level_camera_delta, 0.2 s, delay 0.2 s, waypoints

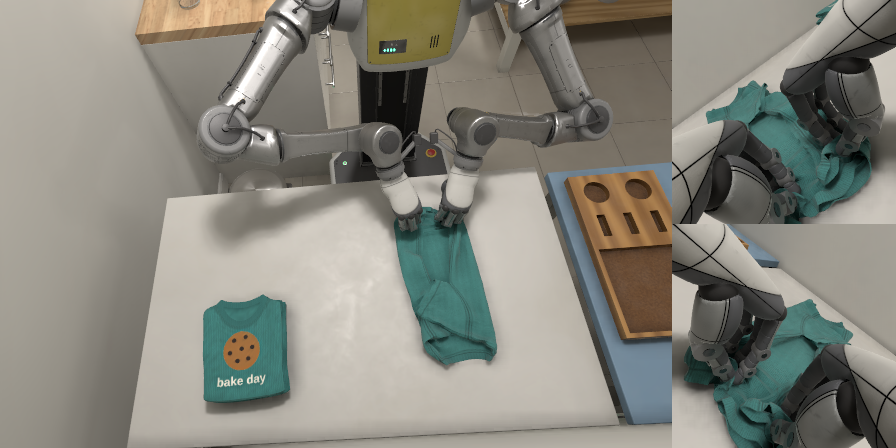R 115 917 470, 10 99 4, 34 0 -94, 0, tips 19 49 130, 18 64 134, 6 63 134, -11 60 132. L 199 918 478, -10 99 2, 17 0 98, 0, tips 19 -52 130, 27 -62 136, 7 -63 136, -11 -56 131. Base. Camera 938, -7 89 44, 100 8 0

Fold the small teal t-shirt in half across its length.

R500469487500499500500t504531482i503476490m500488495r500500500 L502468487500501500500t504469480i494527487m499515493r500501500 B500500500
